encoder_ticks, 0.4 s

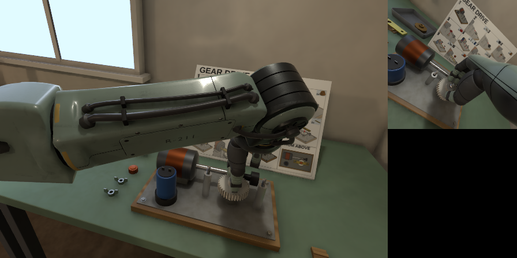R joints 76 39 58 33 -79 -64, 359 -621 98, 0 0 -100, 97 -23 0, 31, tips 18 31 149, 31 81 150, 8 81 150, -13 51 70. Torso joints 720. Camera -3 -504 410, 88 -4 -47, -1 -100 7
2910,2494,2705,2422,1144,1324,31,18,31,149,31,81,150,8,81,150,-13,51,70,720

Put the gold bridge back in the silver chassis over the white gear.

2910,2492,2728,2420,1126,1336,34,19,29,149,31,82,150,8,83,149,-13,48,79,720
